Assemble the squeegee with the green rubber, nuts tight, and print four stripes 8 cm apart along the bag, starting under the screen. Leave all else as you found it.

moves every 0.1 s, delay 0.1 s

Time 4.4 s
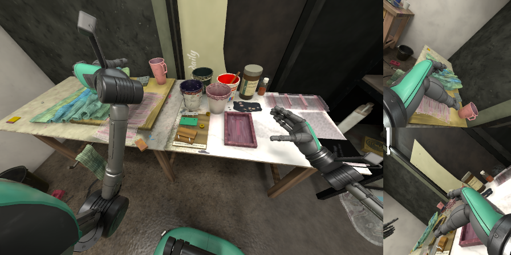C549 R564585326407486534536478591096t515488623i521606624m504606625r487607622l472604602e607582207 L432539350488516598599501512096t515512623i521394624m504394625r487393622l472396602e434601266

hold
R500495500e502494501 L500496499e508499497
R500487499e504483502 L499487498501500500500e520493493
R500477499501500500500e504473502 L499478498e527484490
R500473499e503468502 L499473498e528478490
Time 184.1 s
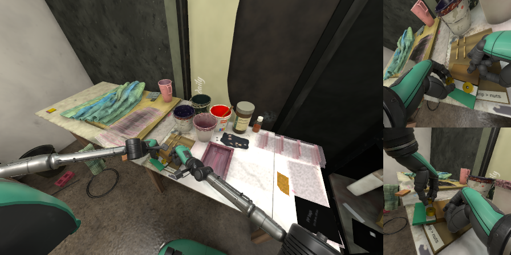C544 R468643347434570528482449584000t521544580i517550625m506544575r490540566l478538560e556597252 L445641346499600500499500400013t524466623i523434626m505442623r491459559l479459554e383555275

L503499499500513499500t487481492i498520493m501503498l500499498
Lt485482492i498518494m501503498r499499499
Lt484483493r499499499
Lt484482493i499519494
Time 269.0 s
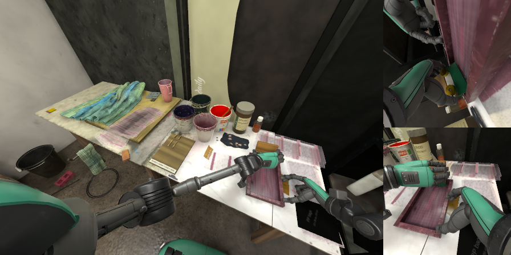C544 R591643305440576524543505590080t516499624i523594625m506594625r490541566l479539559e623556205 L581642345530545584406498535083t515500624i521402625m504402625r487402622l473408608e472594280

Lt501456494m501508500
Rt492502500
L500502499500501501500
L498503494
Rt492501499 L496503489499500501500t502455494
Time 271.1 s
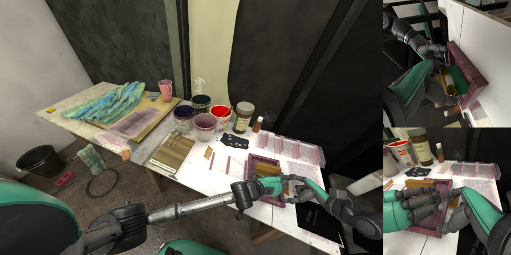C544 R591643305440576524543506590081t514499624i524595626m506594625r490541566l479539559e623556205 L570642315529554579407498536083t513500624i520402625m503402625r486403622l472407608e454604268

hold
Rt496505501 L499498497
L499489497
Rt496505501 L499476500499500501500t506454493r500507501l501500500
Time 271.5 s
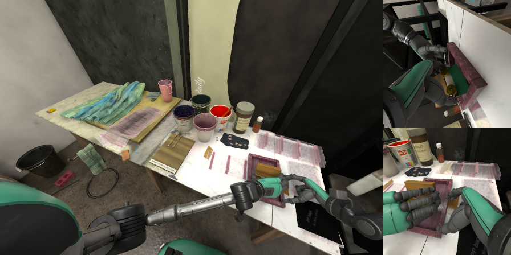C544 R591643305440576524543506590081t515499624i524595626m506594625r490541566l479539559e623556205 L569641314528555578407497536083t517500624i521402625m504402625r487403622l471407608e453604268

L496470504
Rt496505500i497503498 L483477512
R501509498t498503500i498503499m500499500 L470488519t500456494m500508500r500505500l501501500
R501503499t500506500i499498500m500497500r500500499l500500499 L463495523
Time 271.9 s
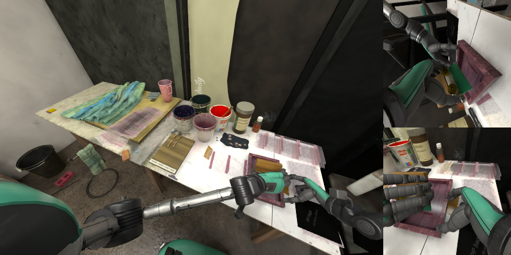C544 R591643305440576524543506590081t515499625i524596625m506594625r490541566l479539559e623556205 L564631317528556578407497536083t519500624i521402625m504403625r487404622l472407608e445603274

R501495499t500509500i500494501m500496500r500500497l500500497 L465497522
R501489499t500506500i500494501m500498500 L473498517
R501486500t500495500i501500500m500503500r500500501l500500501 L482498510t498456494i500533500m500507500r500506500l500499500
R499491499i500503500l500500502 L491499504
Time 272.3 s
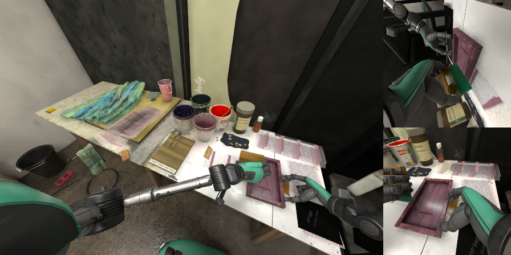C544 R591641304440577523543507590070t515507625i524591625m506591625r490540563l479539557e623554203 L552630323528556578407497536083t519500624i521402625m504403625r487404622l473408608e435600276

hold
Rl500500501 Lt499456494r500507501l500501501
R500500500
L500500500
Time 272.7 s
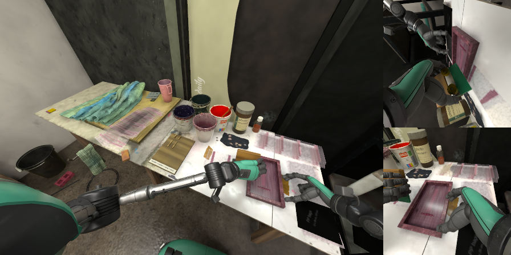C544 R590639304440577523543507590080t515499625i524594625m506595625r490541566l479539559e623553202 L550630325528556578407497536083t517500624i521402625m504402625r487403622l473407608e433599277

hold
L499499499
hold
L499499499t498456494m500508500r500507501l500499500
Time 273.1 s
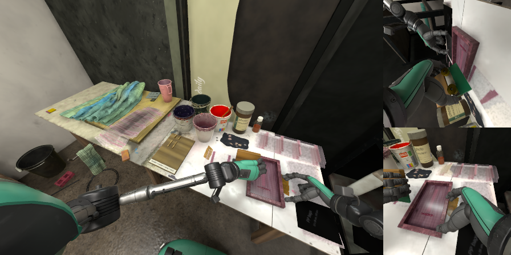C544 R591638304440577523543507590080t515499625i524594625m506595625r490541566l478539559e623553202 L549630325528556578407497536083t517500624i521402625m504402625r487403622l473408608e433599277

hold
hold
Lr500507501l500501501
R500500500501497499500t500504500i500495500m500494500
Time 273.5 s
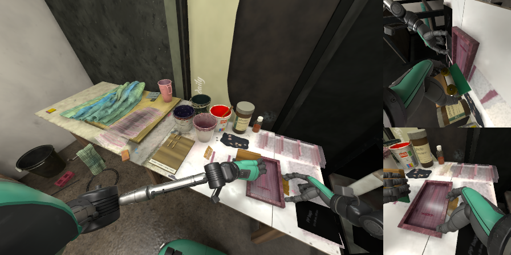C544 R591638304440577523543507590080t515499625i524594625m506595625r490541566l478539559e623553202 L549630324528556578407497536083t515500624i521402625m504402625r487403622l473407608e433599277

R500500502502494498500t500510500i500489500m500489500
R501500504504490496500t500511500i500488500m500488500 Lt501455494i499534500r500507501l499499500
R500500504505486495500t500510500i500488500m500488500
R500499504507484494500t500509500i500488500m500488500e494520495
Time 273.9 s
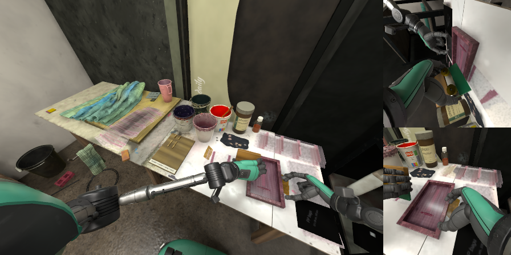C544 R591639305441579518531501595057t515510625i524582625m506582625r490541566l478539559e622555203 L549630324528556578407497536083t515500624i521402625m504402625r487403622l473408608e433599277

R500499505509481493500t500509500i500488500m500488500 Lt502454493i499535499m500509500
R501500506510477491500t500509500i500489500m500489500 Lt502453493
R501499508512473490500t500510500i500495500m500495500
R500499507512472490500t500502499
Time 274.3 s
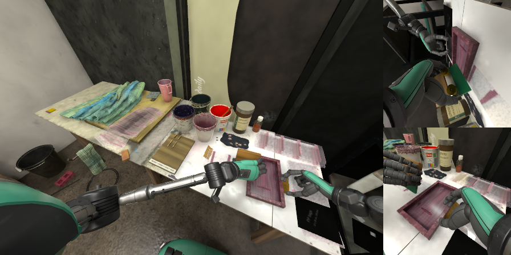C544 R591638307445583512504488599035t515519625i524569626m506569625r490541566l478539559e620563202 L549629324528556578407497536083t515500624i521402625m504402625r487403622l472408608e433599277

R500499506512472489500t501515496i499491498m500491497r500500499l500500499
R500499507512472489500t500503500i500499500m500499500r500500501l501500500
R500500507512471489500t501509499i500496499m500497499r500500499e493513523
R500500507512471489500t500496502i501504501m500504502r500500501l500500501e494509525
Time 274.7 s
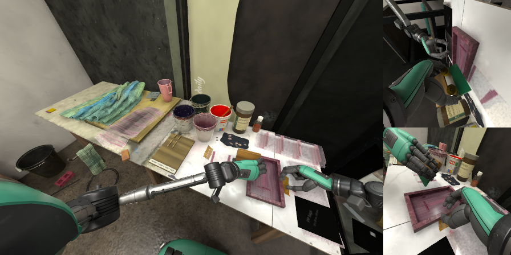C544 R591639310456589505456473586022t515528624i523565625m506565624r490540566l479539559e615573211 L549629324528556578407497536083t515500624i521402625m504402625r487403622l472408608e433599277

R500500506512472489500t500498501m500502501
R499500506512472489500
R500499506511473489500
R500499505510475490500
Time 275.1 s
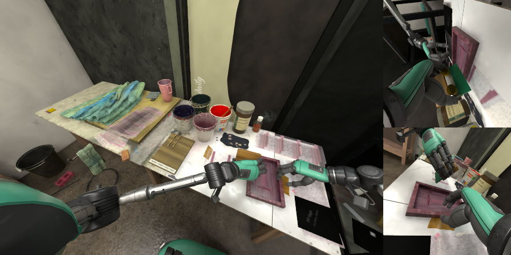C544 R592639312466594506426470560026t515527625i524567626m506567625r490540566l478539560e613575219 L549629324528556578407497536083t515500624i521402625m504402625r487403622l472408608e433599277

R500500504508479492500
R500500504506484494500
R500499503504490496500
Lt503453493r500506500l500501500
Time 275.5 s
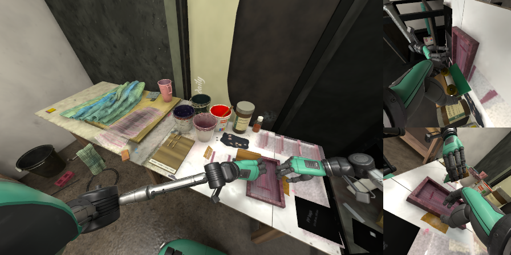C544 R592639314475596508410474534026t515527625i524567626m506567625r490540566l478539560e611576227 L549629324528556578407497536083t515500624i521402625m504402625r487403622l472408608e433599277

hold
Ll500499500
Lr500507501
R499502499
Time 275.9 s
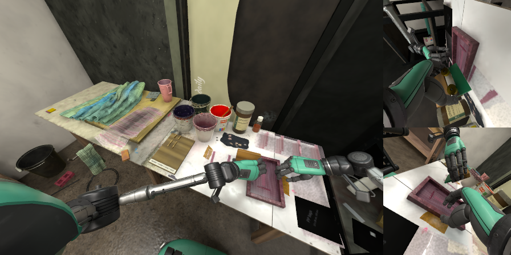C544 R592639314476597508409474532026t515527625i524567626m506567625r490540566l478539560e611576228 L549629324528556578407497536083t516500624i521402625m504402625r487403622l472407608e433599277

R498507499
R498510500501501500500
R499511500
R500511500
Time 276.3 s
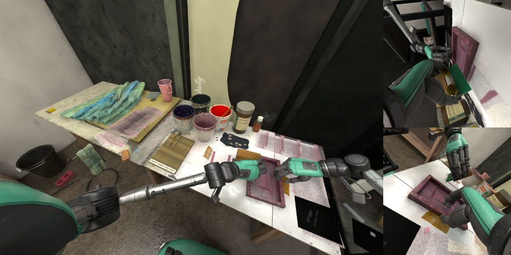C544 R591642314476597509409474533026t515527625i524567626m506567625r490540566l478539560e610578228 L549629324528556578407497536083t516500624i521402625m504402625r487403622l472407608e433599277

R500511500
R499508500
hold
hold
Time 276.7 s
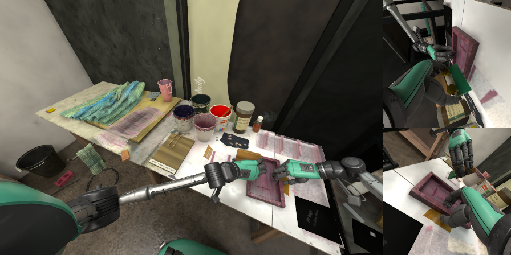C544 R591645314476597509409474533025t515527624i524567626m506567625r490540566l478539560e609579229 L549629325528556578407497536083t516500624i521402625m504402625r487403622l472407608e433599277

hold
R500501499t500503500i500497500m500497500
R500500499501500500500t500506500i500494500m500495500
R500499500500500501500m500495500
R500499501498500501500t500505500i500494500m500495500
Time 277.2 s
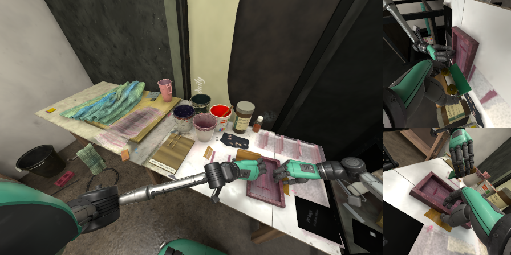C544 R591645314476597509409474532016t515532624i524563626m506563626r490540566l478539560e609579229 L549629324528556578407497536083t516500624i521402625m504402625r487403622l472407608e433599277

Rt500504500i500494500m500495500
R499499499500500500500t499500500i500495500m500495500
Rt500507497i499496498m500497498r500500499l501500499
R500500499501500500500t501517494i498494497m500494496r500500497l501500497
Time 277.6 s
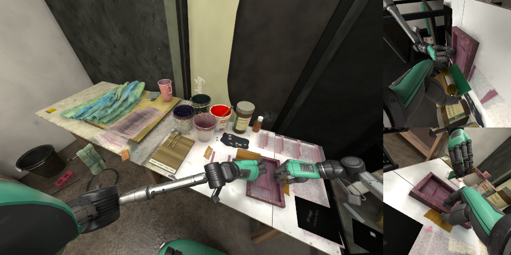C544 R591645314475596508409474533011t515532625i524558626m506559626r490540566l479539560e609579229 L549629324528556578407497536083t516500624i521402625m504402625r487403622l472407608e433599277

Rt503524491i498492496m499493495
Ri498491496m499492496r500500497
R500498500i498489496m499490496r500500497l500500498
R500496500l501500498
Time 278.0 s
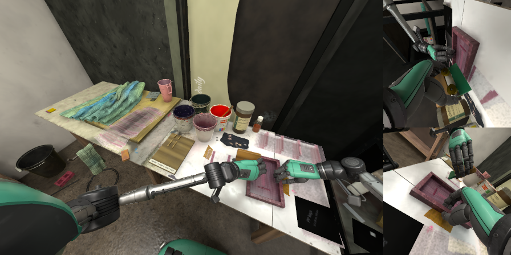C544 R591645314475596509409474533009t515536624i523560625m506560625r490540562l479539557e609579229 L549629324528556578407497536083t516500624i521402625m504402625r487403622l472407608e433599277

R500492500r500500497l501501498
R500488500t502520492r500500497l500501498
R500486500e506492497
R500490500m500490495r499501497l500500498
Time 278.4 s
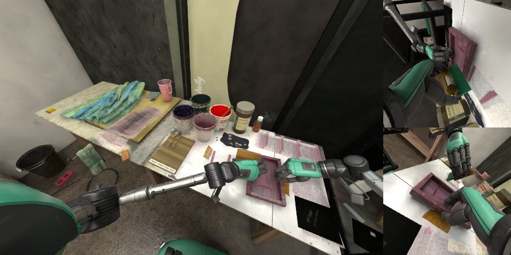C544 R591641314475597509409474533009t515536624i523560625m506559625r491540559l479540554e610577228 L549629324528556578407497536083t516500624i521402625m504402625r487403622l472407608e433599277

R500495500
R499499499l500501498
hold
R501499499r500501499
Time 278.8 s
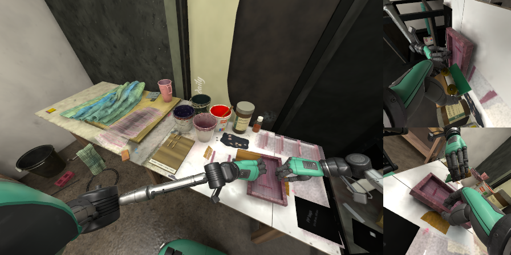C544 R591640314475597509409474533009t515536624i523560625m506560625r490541557l478541552e611576228 L549630324528556578407497536083t516500624i521402625m504402625r487403622l472407608e433599277

R507499497
R515499494
R523500490500501500500t502519493r500501499
R529500487
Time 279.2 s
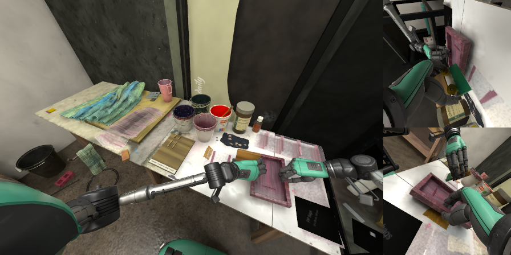C544 R597640312475597509409474533009t515536624i523560625m506560625r490542556l478541552e612576227 L549630324528556578407497536083t516500624i521402625m504402625r487403622l472407608e433599277

R531499486500501500500
R529499487
R523504490
R515509494500501500500 Lt501453493r501506500
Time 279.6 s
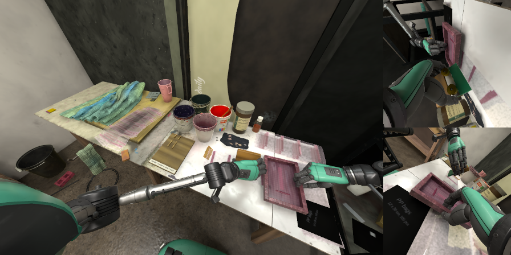C544 R609641307475596509410474534009t515536624i523559625m506559625r490542556l478541551e613574226 L549630324528556578407497536083t516500624i521402625m504402625r487403622l472407608e433599277

R507512497
R502511498500500500500
R500506500
Lr500507501
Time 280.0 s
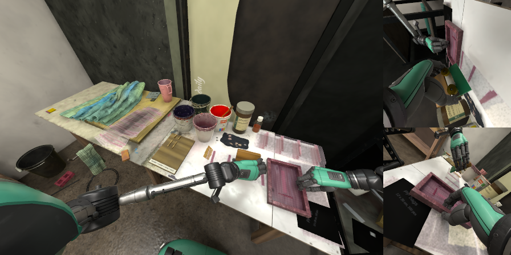C544 R611645306475596509410474535009t515536624i523559625m506559625r490542556l478541551e611576227 L549630324528556578407497536083t516500624i521402625m504402625r488403622l472407608e433599277

R499500500
hold
hold
hold
R500500500499500500500t501510497i499494498m500495498 L491500502497500501500
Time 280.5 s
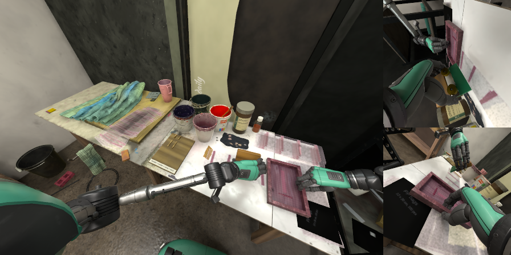C544 R611645306476597509410474535009t515536624i523559625m506559625r490542556l478541551e611576228 L549630324528556578407497536083t516500624i521402625m504402625r488403622l472407608e433599277

Rt500499500i500499500m500499500 L481500504494501503500
Ri500501500m500501500 L469500508491501504500
R499499499501500500500t500499500i500502500m500502500 L461500510487502505500
R500493499t500499500i500502500m500502500 L454501512485502507500
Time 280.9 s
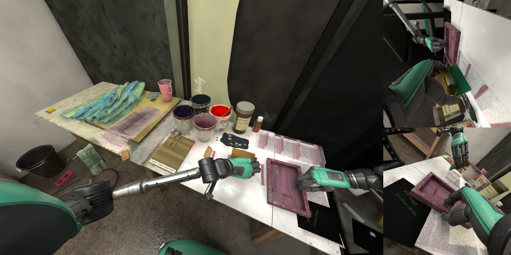C544 R611645306476597509410474535012t515533624i524560625m507560625r490542556l478541551e611576228 L540630326526565572407497537083t516500624i521402625m504402625r488403622l472407608e423592283

R500485499t500498500i500503500m500503500 L451500513484501508500e465468517
R498476493t500491500i500508500m500508500r500500503l500499502 L450501514483501508500e468469512
R494471486t500486500i500513500m500513500r500499504l500498505 L449501515482501508500
R492471479t500486500i500512500m500513500r500497504e516480467 L449501515482502508500
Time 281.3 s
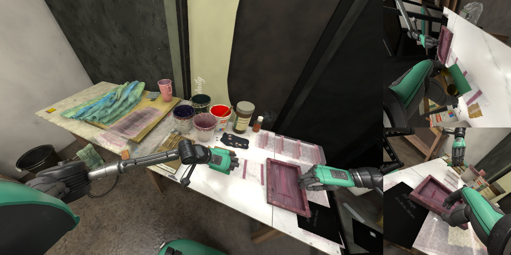C544 R610640305476597509410474535018t515531624i524564625m507564625r490542557l478541552e613574224 L522631330521580557408497539083t516500624i521402625m504402625r488403622l472407608e412582288

R490475476i500508500r500499505 L449501515483501508500
R491482478l501500502 L449502516483501508500
R494487485r500500504 L449502516482501508500
R497494493r500500502l501500502 L449501516482502507500
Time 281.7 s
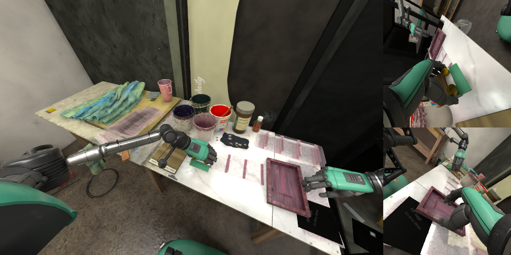C544 R607629296476597510410474535044t515517624i524576625m507577625r490541562l478539557e619565211 L500631335513593535409497541083t516500624i521402625m504402625r488403622l472407608e403572289

R499498498r500500502l500500502 L449502515483502508500
Rr500500502 L449503516483501508500
L450503516483501508500
L452504515484501508500
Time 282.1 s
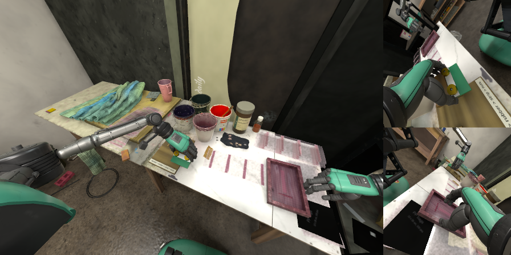C544 R606628294476597510410474535045t515517624i524577625m507577625r490540566l478539559e620564208 L476632341503600507410500544083t516500624i521402625m504402625r488403622l472407608e402568291

L456507513486501507500
L469514509490501505500
L484519504495501503500
L494520501498500502500
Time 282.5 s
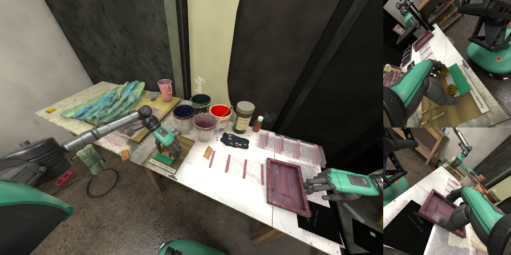C544 R606628294476597509410474535045t515517624i524577625m507577625r490540566l478539559e620564208 L460636344496599489411501545083t515500624i521402625m504402625r488403622l472407608e406569294

L498517500
L500515500
L500513500
L500508500
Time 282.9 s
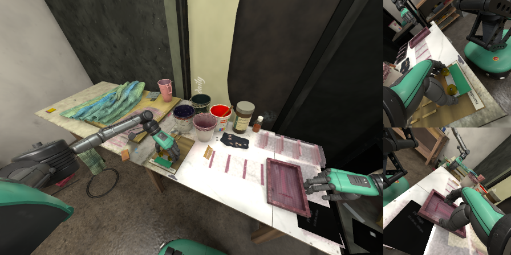C544 R606628294476597510410474535045t515517624i524577625m507577625r490540566l478539559e620564209 L459644344495599488410501545083t515500624i521402625m504402625r488403622l472407608e409571294

hold
hold
L500500500501500499500t501464497i500527501m500507500r500505501
Lt500488501i500509501m500502500r500502500
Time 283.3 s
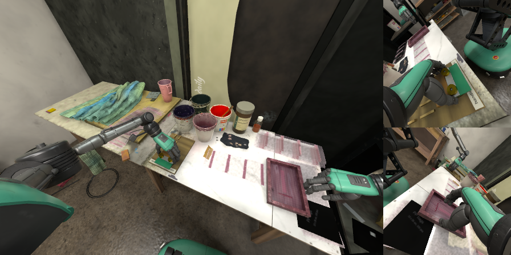C544 R606628294476596510410474535045t515517624i524577625m507577625r490540566l478539559e620564209 L459645345494599489410500545083t516500624i521402625m504402625r488403622l472407608e408572294

L499500500499500500500t500501500i500499500m500499500r500499500
L500500500497500501500t500501500i500499500l500499499
L500500500498500500500t500501500i500498500m500498500r500498500l500498499
L500498500500500499500t500501500i500498500m500497500r500497500l500497499
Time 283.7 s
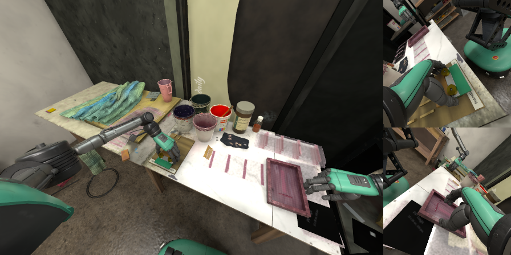C544 R606628294476596510410474535045t515517624i524577625m507577625r490540566l478539559e620564209 L459645345494599487410500545088t516504624i521400625m504401625r488402622l472407608e409572294

L499490500t500505500i500496500m500494500r500494500l500494497e494493500
L499481499t500510498i500495499m500493500r500493500l500489495
L499472498t500508498l500492496
L497467494t500504499
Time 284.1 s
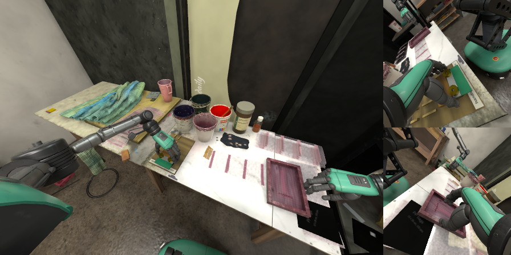C544 R606628294476597510410474535045t515517624i524577625m507577625r490540566l478539559e620564209 L459640344495599488410501545096t516511623i521395624m504394625r487395622l473400605e406569294

L493464486i500499500r500499500
L490467479t499499501m500500501
L490474479
L493483485
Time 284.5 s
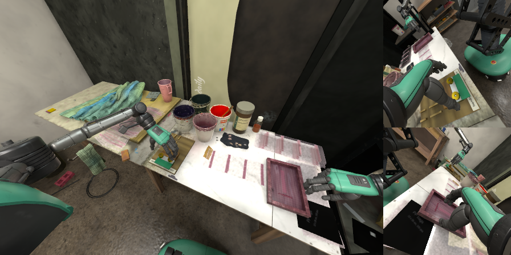C544 R606628294476596510410474535045t515517624i524577625m507577625r490540566l478539559e620564209 L456626338495599488410500545096t515513623i521394624m504393625r487393622l472395602e396562289

L497491493
L499497498
hold
hold
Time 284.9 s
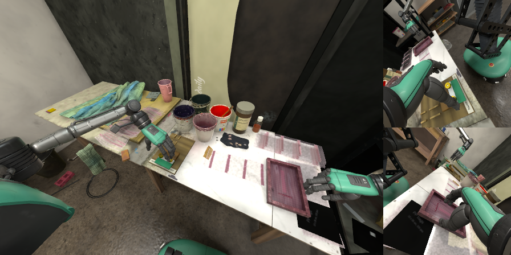C544 R606628294476596510410474535045t515517624i524577625m507577625r490540566l478539559e620564209 L455622336495599488410501544096t515512623i521394624m504393626r487393622l472395602e394561287

hold
hold
hold
hold
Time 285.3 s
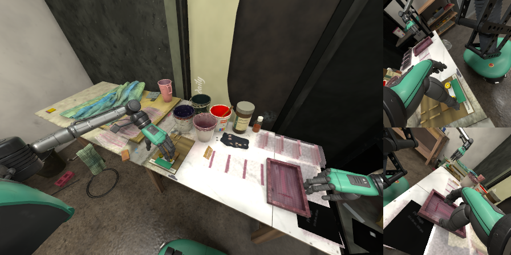C544 R606628294476597510410474535045t515517624i524577625m507577625r490540566l478539559e620564209 L455622336495599488410501544096t515512623i521394624m504393626r487393622l472395602e394561287

hold
hold
hold
hold
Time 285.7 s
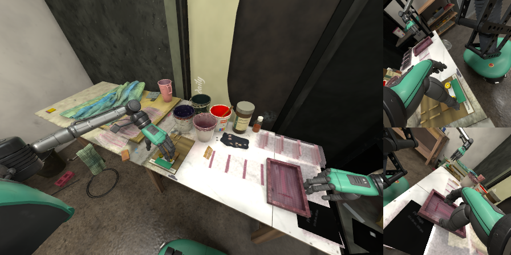C544 R606628294476597510410474535045t515517624i524577625m507577625r490540566l478539559e620564209 L455622336495599488410501544096t515512623i521394624m504393626r487393622l472395602e394561287

done
